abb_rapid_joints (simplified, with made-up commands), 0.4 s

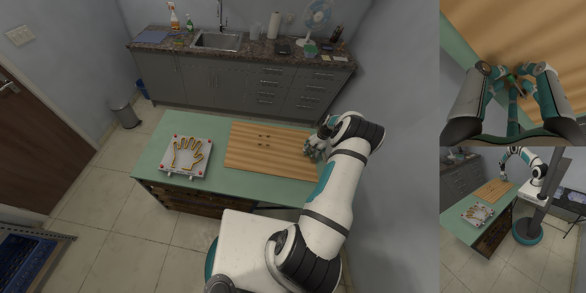R joints 21 65 65 -2 53 -25, 672 -246 859, -6 0 -100, 99 9 -6, 36, tips 0 -26 146, 25 -8 146, 16 21 146, -15 21 146, -25 -8 147. Torso joints 763. Base. Head 12 54. Camera 15 200 1700, 57 12 -81, 20 -98 0
MoveAbsJ [21.4,65.4,64.7,-1.7,53.2,-25.5], v10, fine, tool0;
g_MoveTo 36.1;
Set_thumb [0.0,-26.2,146.5];
Set_index [25.1,-8.1,146.2];
Set_middle [15.6,20.6,146.2];
Set_ring [-15.1,21.3,146.3];
Set_little [-24.5,-7.8,146.6];
Set_torso [763.4];
Set_base [0.0,0.0,0.0];
Set_head [11.5,54.4];

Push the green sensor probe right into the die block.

MoveAbsJ [21.4,65.8,64.5,-1.7,52.9,-25.5], v10, fine, tool0;
g_MoveTo 36.4;
Set_thumb [0.0,-25.2,146.5];
Set_index [25.2,-8.2,146.2];
Set_middle [15.7,20.6,146.1];
Set_ring [-15.1,21.5,146.3];
Set_little [-23.6,-7.8,146.6];
